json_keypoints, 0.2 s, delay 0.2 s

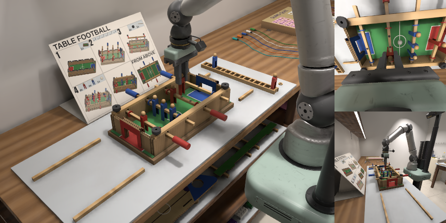R 470 61 156, 0 0 -100, 2 100 0, 19. Base. Camera -186 817 715, 57 -59 -57, -74 -67 -4
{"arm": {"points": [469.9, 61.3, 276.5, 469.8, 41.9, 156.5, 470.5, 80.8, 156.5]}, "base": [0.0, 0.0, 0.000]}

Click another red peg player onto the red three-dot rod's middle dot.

{"arm": {"points": [470.6, 61.2, 261.7, 470.7, 51.2, 141.7, 471.1, 71.2, 141.7]}, "base": [0.1, 0.2, 0.000]}
